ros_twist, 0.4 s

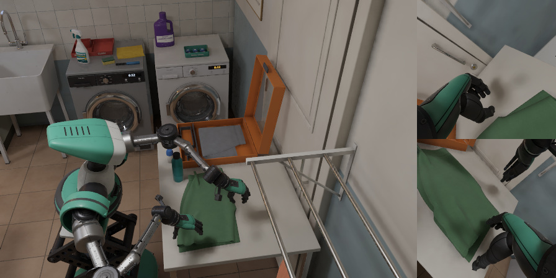R 443 -137 96, -2 -1 -100, 92 40 -2, 93, tips 15 -7 124, 21 101 126, 4 101 125, -12 101 122, -28 101 104. L 676 -5 151, 8 17 -98, -100 -3 -8, 28, tips 15 -25 124, 21 -68 125, 4 -68 125, -12 -69 121, -28 -71 109. Base. Camera 554 -1171 1418, -1 79 -62, 100 0 -1

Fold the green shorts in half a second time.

right_twist: {linear: {x: -0.004, y: 0.000, z: -0.003}, angular: {x: -0.01, y: -0.01, z: 0.30}}
right_gripper: {position: 0.059}
right_thumb: {thumb_x: 0.001, thumb_y: 0.040, thumb_z: -0.001}
right_index: {index_x: 0.000, index_y: -0.038, index_z: -0.001}
right_middle: {middle_x: 0.000, middle_y: -0.043, middle_z: 0.000}
right_ring: {ring_x: 0.000, ring_y: -0.041, ring_z: 0.000}
right_little: {little_x: 0.000, little_y: -0.031, little_z: 0.011}
left_twist: {linear: {x: -0.013, y: -0.042, z: -0.011}, angular: {x: -0.07, y: 0.06, z: -0.05}}
left_gripper: {position: 0.043}
left_thumb: {thumb_x: 0.000, thumb_y: 0.012, thumb_z: 0.000}
left_index: {index_x: 0.000, index_y: -0.012, index_z: 0.000}
left_middle: {middle_x: 0.000, middle_y: -0.012, middle_z: 0.000}
left_ring: {ring_x: 0.000, ring_y: -0.013, ring_z: 0.000}
left_little: {little_x: 0.000, little_y: -0.014, little_z: 0.000}
cmd_vel: {linear: {x: 0.000, y: 0.000}, angular: {z: 0.000}}
